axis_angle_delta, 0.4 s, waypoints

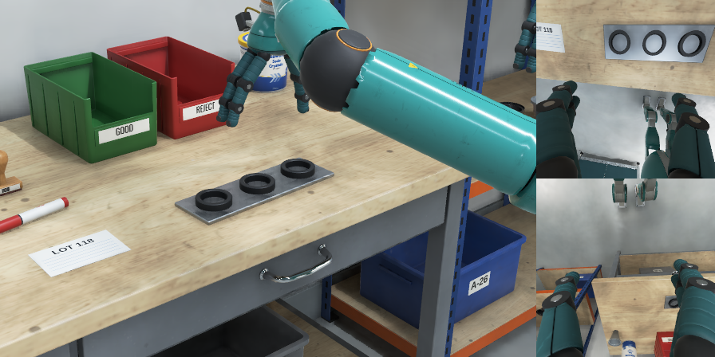R 364 -75 256, 0 0 -100, 0 100 0, 126, tips 0 -75 146, 12 74 147, -12 74 147. L 594 306 183, 3 12 -99, 1 -99 -12, 126, tips 0 75 145, 12 -74 147, -12 -74 147. Camera -365 1110 659, 69 -58 -43, -64 -77 1

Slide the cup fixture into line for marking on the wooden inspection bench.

right position: 0.0 0.0 0.0
left position: 8.0 1.7 -8.4; rotation: 0.95 -0.32 0.00 10.0
